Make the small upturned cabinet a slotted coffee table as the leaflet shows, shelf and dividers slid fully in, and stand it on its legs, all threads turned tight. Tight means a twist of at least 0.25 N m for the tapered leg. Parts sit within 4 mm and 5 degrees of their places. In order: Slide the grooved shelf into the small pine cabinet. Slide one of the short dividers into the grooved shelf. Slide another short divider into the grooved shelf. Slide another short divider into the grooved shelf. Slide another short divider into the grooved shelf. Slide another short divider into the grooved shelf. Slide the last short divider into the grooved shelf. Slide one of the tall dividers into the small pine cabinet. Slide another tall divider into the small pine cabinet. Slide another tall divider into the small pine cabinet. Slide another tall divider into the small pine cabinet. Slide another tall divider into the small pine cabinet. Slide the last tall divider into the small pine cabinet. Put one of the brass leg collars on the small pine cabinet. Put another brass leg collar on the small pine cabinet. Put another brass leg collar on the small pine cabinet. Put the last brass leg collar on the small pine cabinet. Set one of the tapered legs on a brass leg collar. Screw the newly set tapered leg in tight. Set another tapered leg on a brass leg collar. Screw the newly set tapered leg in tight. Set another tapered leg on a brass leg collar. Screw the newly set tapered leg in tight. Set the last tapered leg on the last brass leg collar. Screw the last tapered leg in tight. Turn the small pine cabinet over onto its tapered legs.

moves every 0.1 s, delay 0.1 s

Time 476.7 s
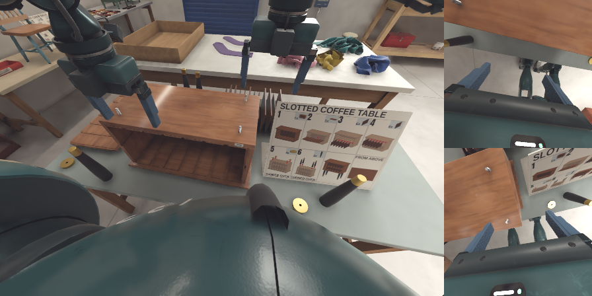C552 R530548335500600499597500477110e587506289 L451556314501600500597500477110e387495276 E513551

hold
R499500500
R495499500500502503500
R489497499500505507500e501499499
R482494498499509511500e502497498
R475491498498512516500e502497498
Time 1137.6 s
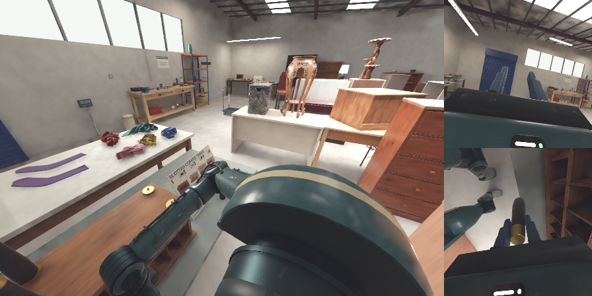C529 R452642286500600499414501550028e500577346 L361498232428454551558500581042e406550136 E440529

B509464501
B509465501
B509467501
B508469501
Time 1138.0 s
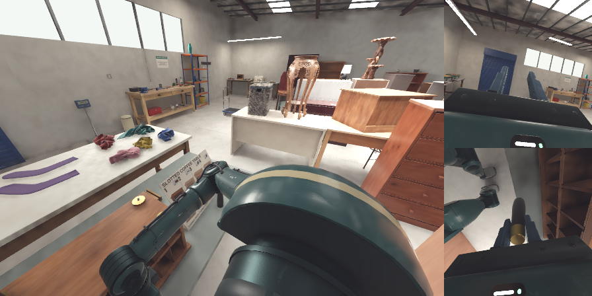C529 R452642286500600499414501550028e499577345 L361498232428454551558500581042e406550136 E440529

B507472501
B507474501
B506476501
B505479501
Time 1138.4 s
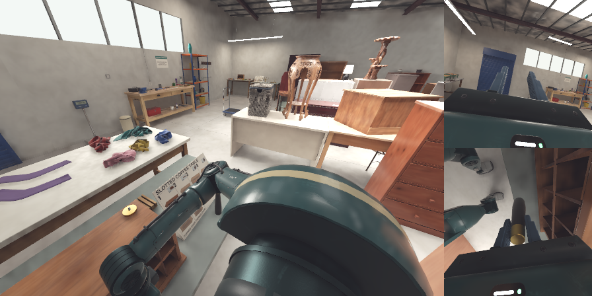C529 R452642286500600499414501550028e499577345 L361497232428454551558500581042e406550136 E440529

B505482501
B504486501
B503489501
B502492500
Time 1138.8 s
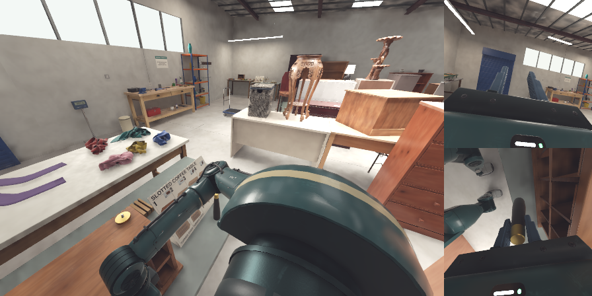C529 R452642285500600499414501550028e499577344 L361498232428454551558500581042e406550135 E440529

B501495500
hold
hold
hold
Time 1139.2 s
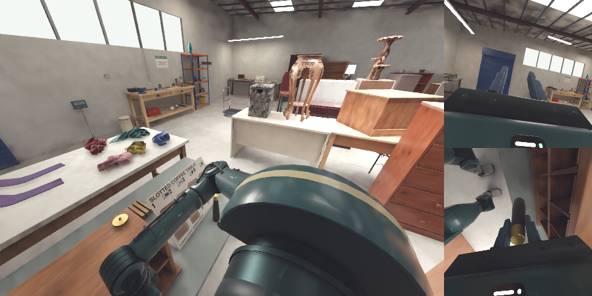C529 R452642286500600499414501550028e499577343 L361497232428454551558500581042e405550134 E440529

E514507
E541522
E575541
E604557
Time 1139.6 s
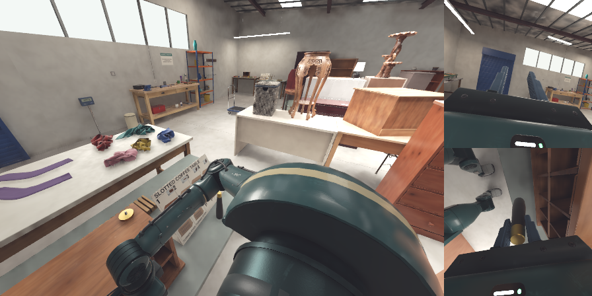C531 R458641290500600499419501558028e510576344 L362496246433454558565500576042e397549144 E445531

E620566
E618565
E599554
E564535
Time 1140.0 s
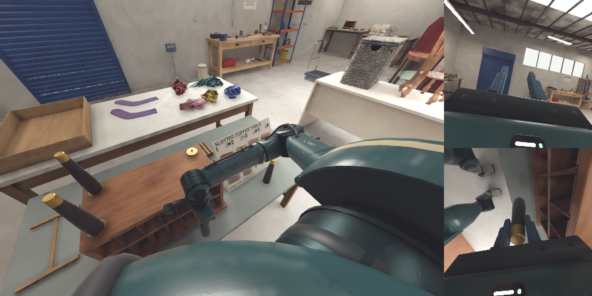C547 R494635306500600499456501590028e564570328 L388490312468454583593500536042e370543206 E474547

hold
hold
hold
hold
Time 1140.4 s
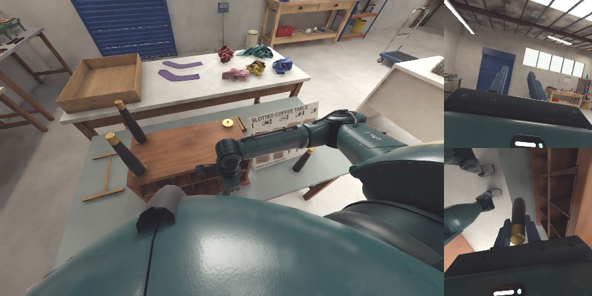C552 R506633307499600499471501596028e580568318 L403489331482454587598500520042e368541229 E483552

hold
hold
R502489503
R505477507
R507465511
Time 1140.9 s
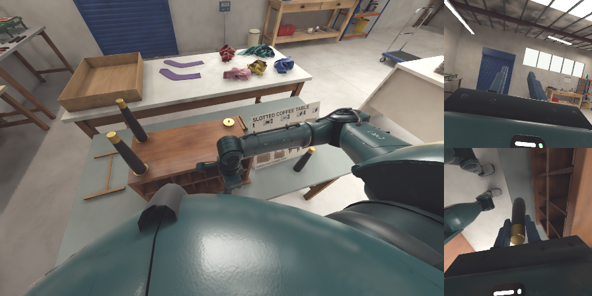C552 R507628309499600499471500596028e581566319 L403489331482454587598500520042e368541229 E483552

R509457513
R510452514500501500500
R510452515
R510451516
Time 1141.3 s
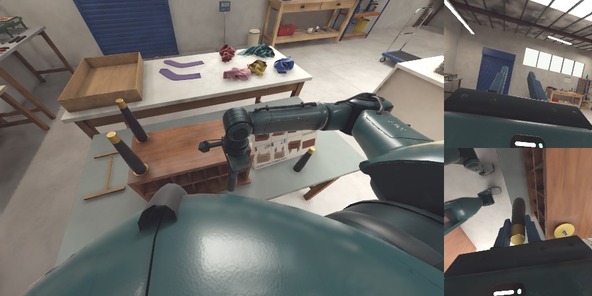C552 R511609315499600499472500596028e586556320 L403489331482454587598500520042e368541229 E483552

R511452516500500499500
R514454519
R516457523
R517462526501501500500
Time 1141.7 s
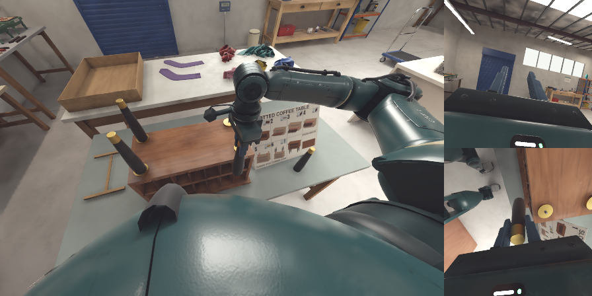C552 R517588323500600499472501596028e591546320 L403489331482454587598500520042e368541229 E483552

R517468526e511481496
R514476521500501500500
R510484514
R505492508
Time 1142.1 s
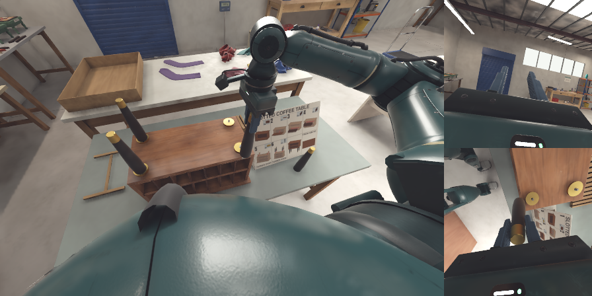C552 R523577332499600499474500596028e595539319 L403488331482454587598500520042e368541229 E483552

hold
hold
R500500500
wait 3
R497501509
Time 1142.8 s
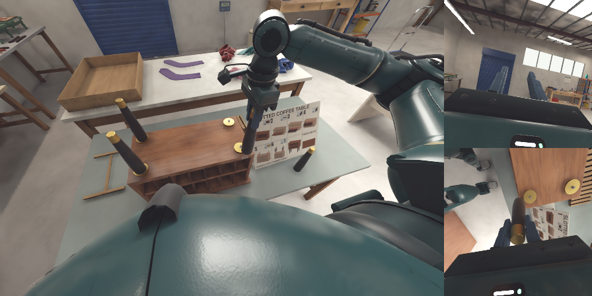C552 R524576333500600500474500596028e595539318 L403488331482454587598500520042e368541229 E483552

R493503518499500499500
R491505523
R491505522499500500500
R494506517
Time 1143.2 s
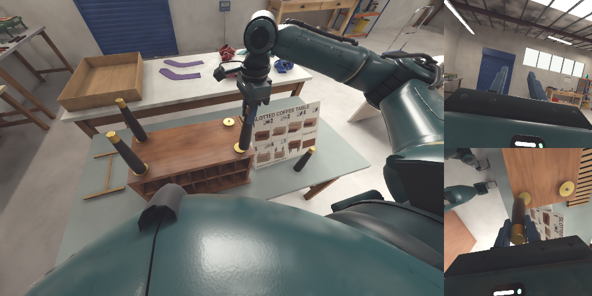C552 R521578342501600498474502596028e590540321 L403488331482454587598500520042e369541229 E483552

R497507510
R498505504
R499502502
hold
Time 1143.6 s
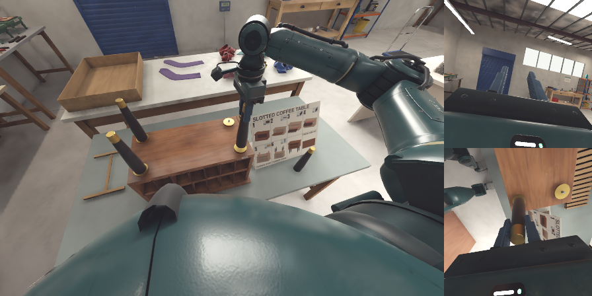C552 R520581345500600498474502596028e588541322 L403488331482454587598500520042e368541229 E483552

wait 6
R500500500
R500502499
R500504499
R500505500
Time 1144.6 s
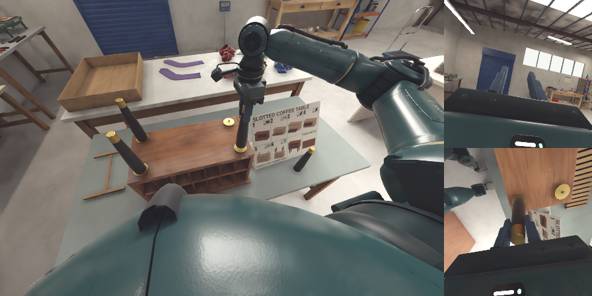C552 R520582345500600498474502596028e589541322 L403488331482454587598500520042e368541229 E483552

R500505500
R500505500
R500504500
R500504500
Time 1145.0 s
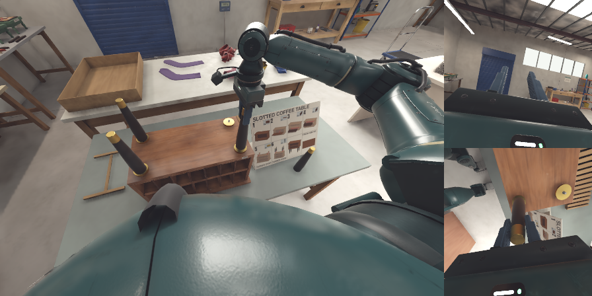C552 R520584345500600498474502596028e589542322 L403488331482454587598500520042e368541229 E483552

R500504500
R499505499
R500500500
hold
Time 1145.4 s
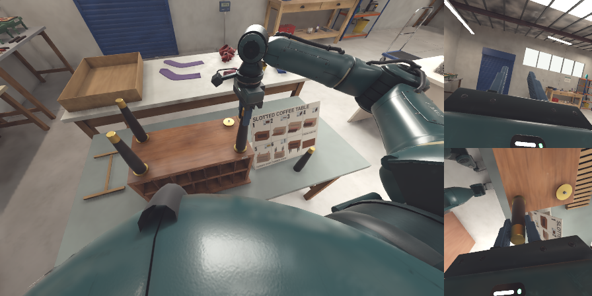C552 R520584345500600498474502596028e589543322 L403488331482454587598500520042e368541229 E483552

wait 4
R499498499
R499496499
hold
hold
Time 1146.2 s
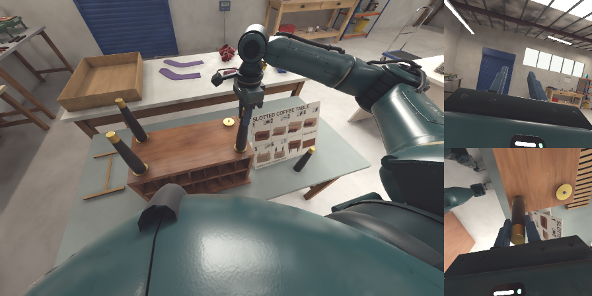C552 R520584345500600498474502596028e589543321 L403488331482454587598500520042e368541229 E483552

hold
R500501499
hold
hold
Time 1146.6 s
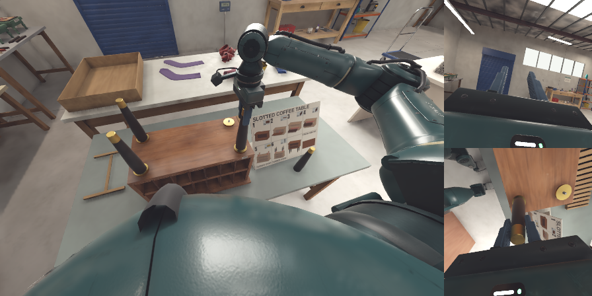C552 R519584344500600498474502596028e589543321 L403488331482454587598500520042e368541229 E483552

hold
hold
R500500500500500500510
hold
hold
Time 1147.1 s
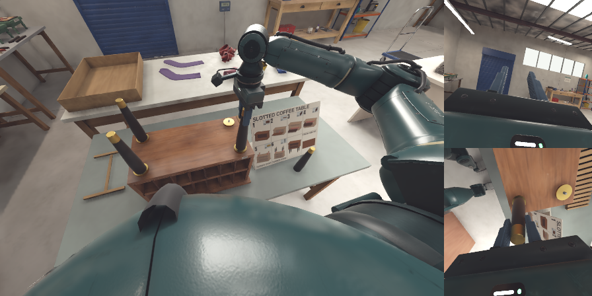C552 R519584345500600498474502596038e589543322 L403488331482454587598500520042e368541229 E483552

hold
R501499500
R501496500
R502493501501500500500
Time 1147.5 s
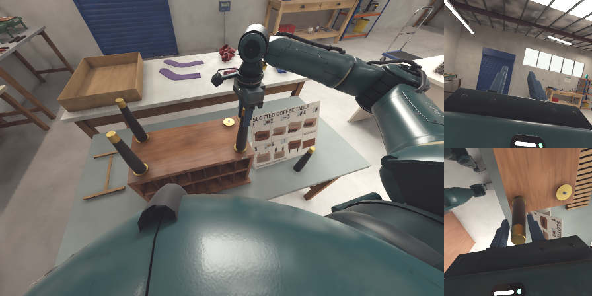C552 R520584345500600498474502596038e589542321 L403488331482454587598500520042e368541229 E483552

R502494501
R502496500501500501500
hold
R500499500
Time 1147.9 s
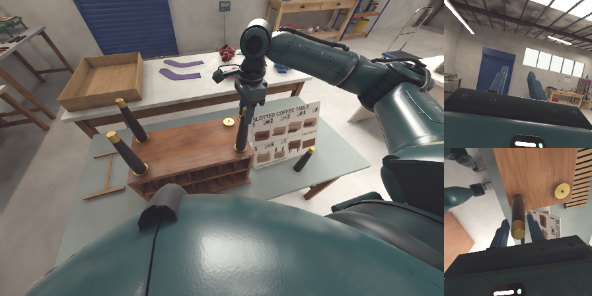C552 R520582345499600500474500596038e590542321 L403488331482454587598500520042e368541229 E483552

hold
hold
R500500500500500500462
hold
hold
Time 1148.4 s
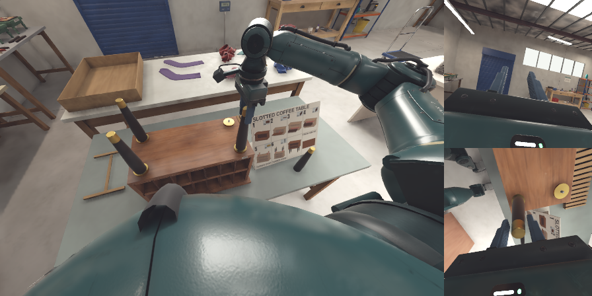C552 R520582345499600500474500596028e590542321 L403488331482454587598500520042e368541229 E483552

hold
hold
hold
R500500500500505500500
R500500500500523500500
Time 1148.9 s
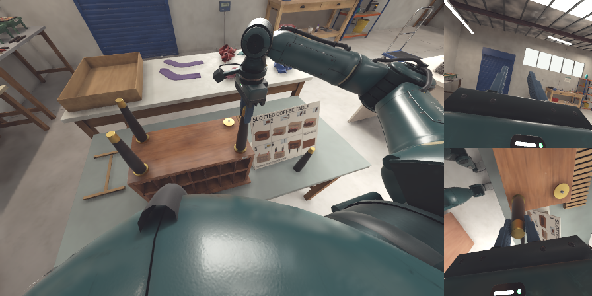C552 R520582345499600500475500597027e590542321 L403488331482454587598500520042e368541229 E483552

R500500500501541500500
R500500500501549499500
R500500499500551499500
R500500499500551500500e500500500
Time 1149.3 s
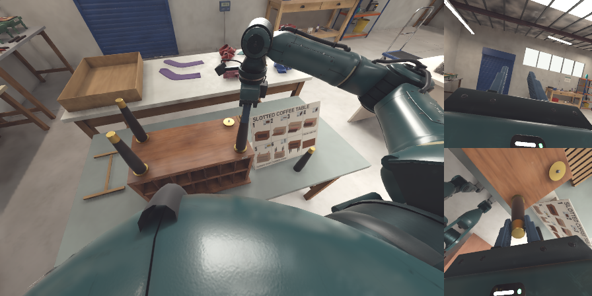C552 R520582345500600500534500594027e590543321 L403488331482454587598500520042e368541229 E483552

R500500499500550500500
R500500499500550500500
R500500499500551500500
R500500499500551500500e501497500
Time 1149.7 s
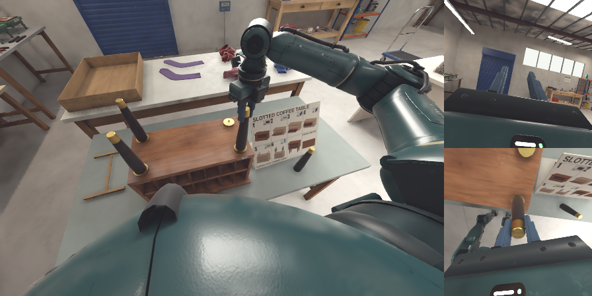C552 R520582345499600500589501545027e590543321 L403488331482454587598500520042e368541229 E483552

R500500499500551500500
R500500499500550500500
R500500499500551500500
R500500499500551499500
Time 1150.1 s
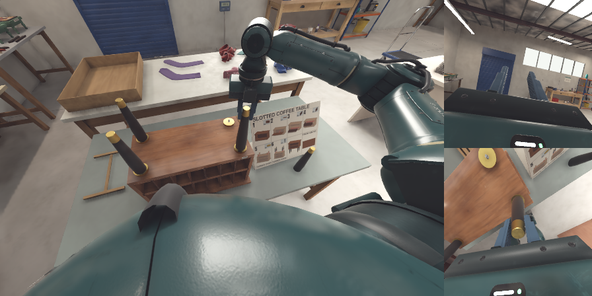C552 R520581345499600500596501471027e590543321 L403488331482454587598500520042e368541229 E483552

R500500499500550499500
R500500499500551499500
R500500499500551499500e501498500
R500500499500551500500
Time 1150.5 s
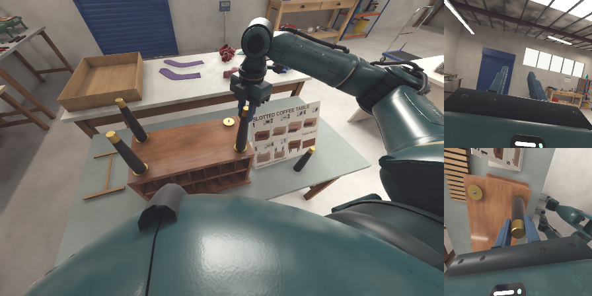C552 R520582345499600500549501413027e590543321 L403488331482454587598500520042e368541229 E483552

R500500499500546500500
R500500499500527500500
R500500499500509500500
hold
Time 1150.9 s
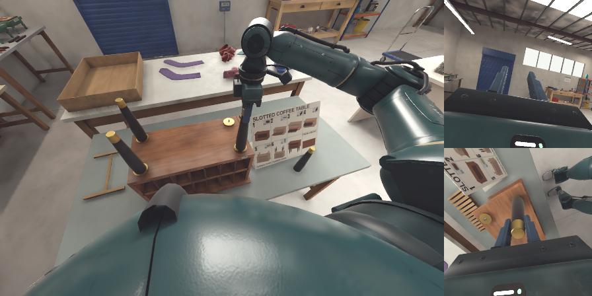C552 R521581345499600500499500400027e590543321 L403488331482454587598500520042e368541229 E483552

R500500499500500500500
hold
R500500499500494500512
R500500499500474500500
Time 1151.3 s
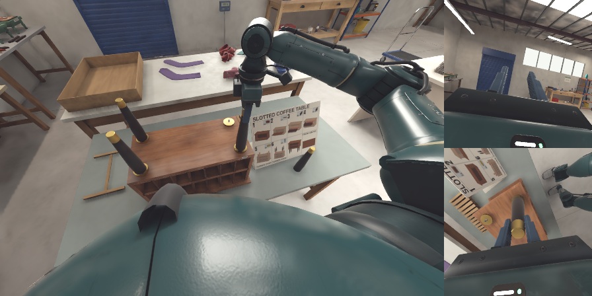C552 R520582345499600500501500400030e590543321 L403488331482454587598500520042e368541229 E483552

R500500500500455500500
R500500501500447500500
R500500500500445500500
R500500500500445500500e501495500
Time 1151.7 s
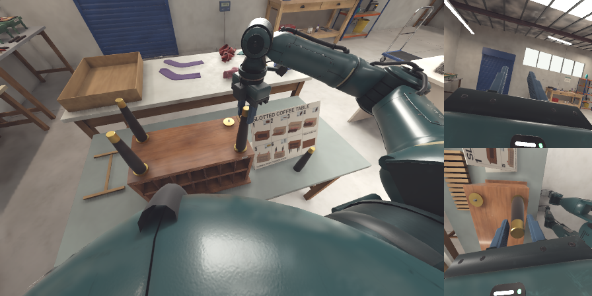C552 R520582345499600500568501427039e590544321 L403488331482454587598500520042e368541229 E483552

R500500500499445500500
R500500501499445500500
R500500500500444500500
R500500500500444500500
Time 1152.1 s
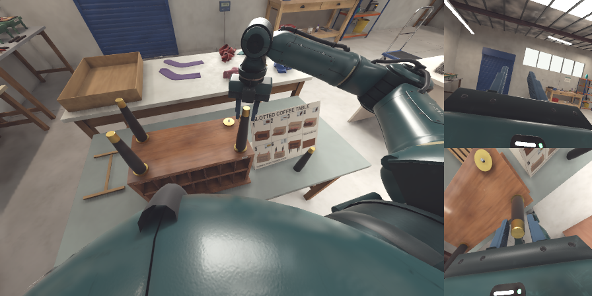C552 R520581345499600500600501501039e590543321 L403488331482454587598500520042e368541229 E483552

R500500500500445500500
R500500500500445500500
R500500500500445500500e500497500
R500500500500445500500
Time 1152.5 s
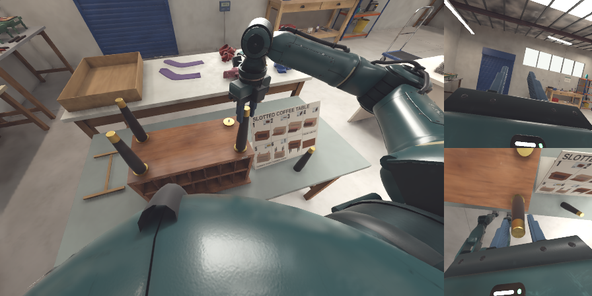C552 R520582345499600500567500574039e590543321 L403488331482454587598500520042e368541229 E483552

R500500500500445500500
R500501500499445500500
R500500500500445500500
R500500500500445500500e501496500
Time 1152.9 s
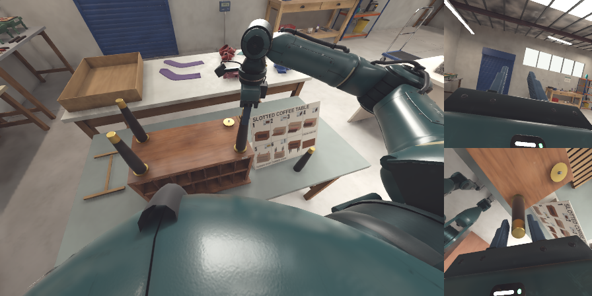C552 R520582345499600500491500600039e590543321 L403488331482454587598500520042e368541229 E483552

R500500500500445500500
R500500500500445500500
R500500500500445500500
R500499500500445500500
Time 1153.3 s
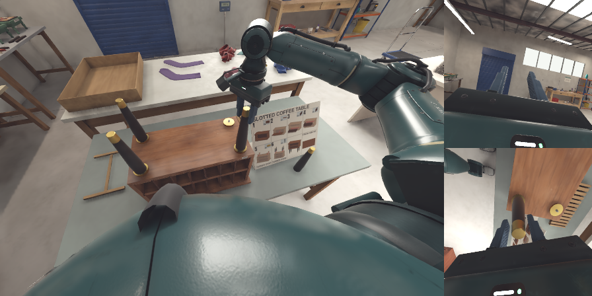C552 R520582345499600500420499561039e590542321 L403488331482454587598500520042e368541229 E483552

R500499500500445500500
R500500500500445500500e501496500
R500501500500445500500
R500500500500445500500
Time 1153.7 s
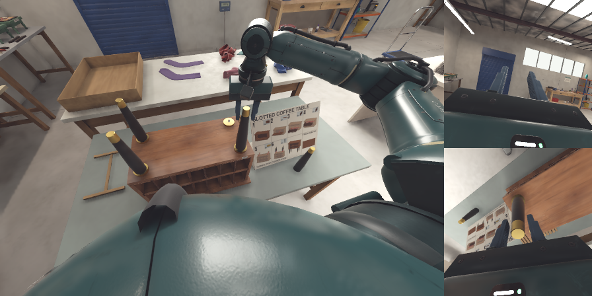C552 R520581345499600500401499483039e590541321 L403488331482454587598500520042e368541229 E483552

R500500500499445500500
R500500500499445500500
R500500500500450500500
R500500500500470500500
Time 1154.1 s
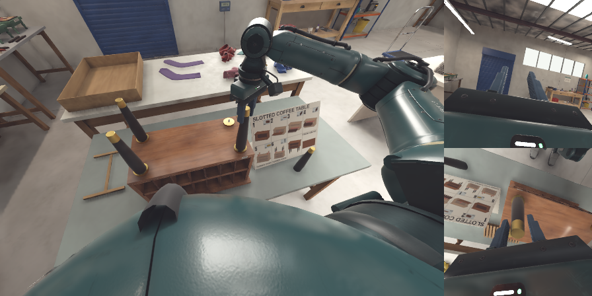C552 R520582345499600500443500418039e590541321 L403488331482454587598500520042e368541229 E483552

R500500500500489500500
hold
hold
R500500500500501500462
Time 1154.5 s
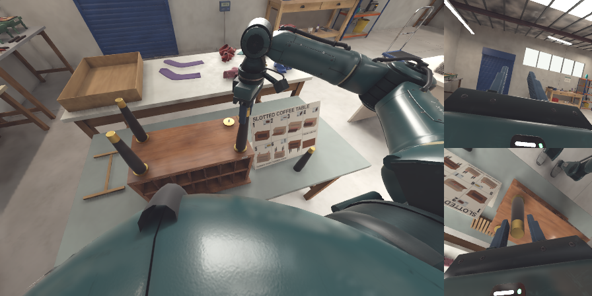C552 R520582345499600500452500412039e590541321 L403488331482454587598500520042e368541229 E483552

hold
hold
hold
R500500499500505500500
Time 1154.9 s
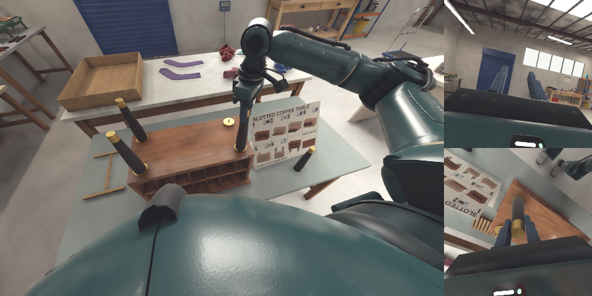C552 R520582345500600500451500413027e590541321 L403488331482454587598500520042e368541229 E483552

R500500499500525500500e500498500
R500500499500545500500
R500500499500554500500
R500500499500555500500
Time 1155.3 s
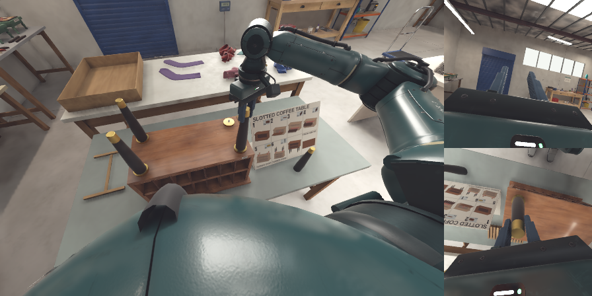C552 R520582345499600500413499452027e590542321 L403488331482454587598500520042e368541229 E483552

R500500499500556500500e500498500
R500500499500556500500
R500500499500556500500
R500500499500554499500
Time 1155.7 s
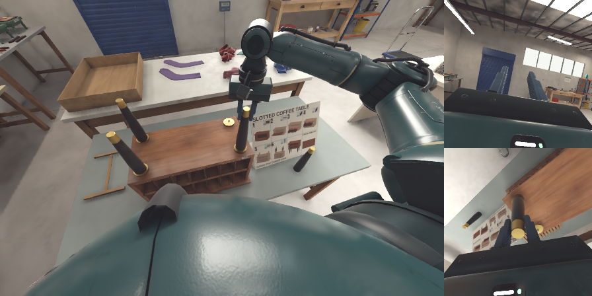C552 R520582345499600500405499532027e590542321 L403488331482454587598500520042e368541229 E483552

R500500499500555499500
R500500499500556499500e501499500
R500500499500555499500
R500500499500555500500
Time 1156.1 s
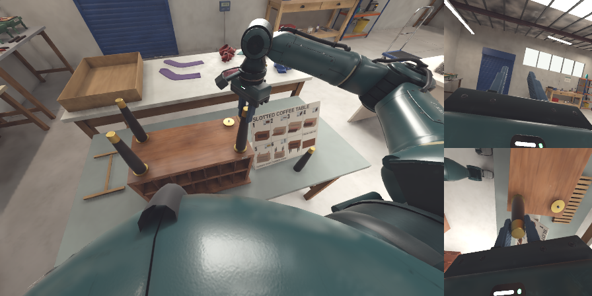C552 R520582345499600500459499591027e590542321 L403488331482454587598500520042e368541229 E483552

R500500499500556500500
R500500499500555500500
R500500499500555500500e500499500
R500500499500555500500
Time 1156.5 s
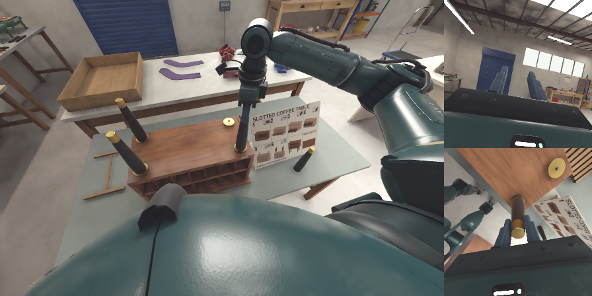C552 R520582345499600500540500592027e590542321 L403488331482454587598500520042e368541229 E483552

R500500499500555500500
R500500499500555500500
R500500499500556499500
R500500499500555499500e501498500
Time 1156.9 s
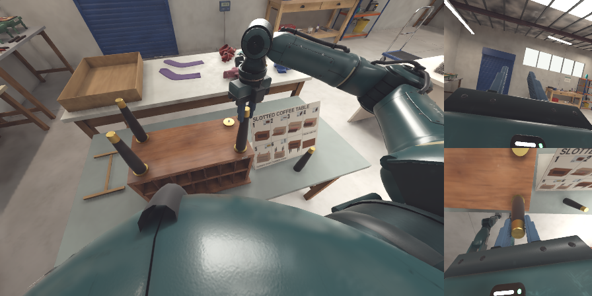C552 R520582345499600500595501532027e590543321 L403488331482454587598500520042e368541229 E483552

R500500499500555499500
R500500499500555499500
R500500499500555499500
R500500499500555499500
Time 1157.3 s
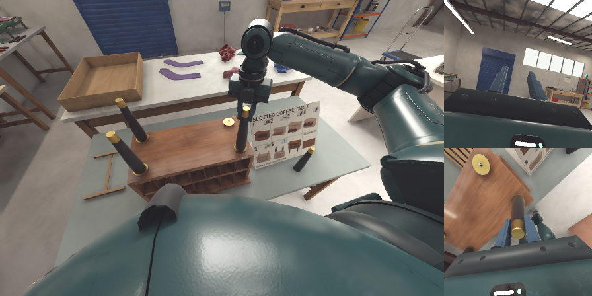C552 R520582345499600500588501452027e590543321 L403488331482454587598500520042e368541229 E483552

R500500499500556499500
R500500499500555499500
R500500499500555500500e500499500
R500500499500550500500
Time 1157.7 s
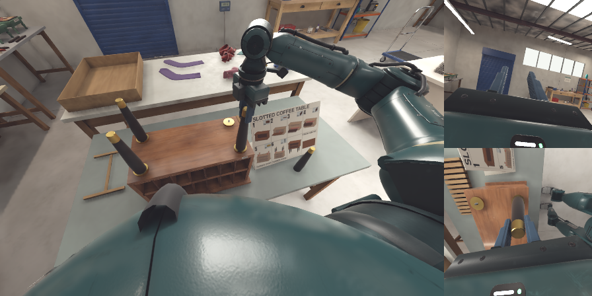C552 R520582345499600500524500403027e590544321 L403488331482454587598500520042e368541229 E483552

R500500499500530500500
R500500499500510500500
hold
R500500499500500500500
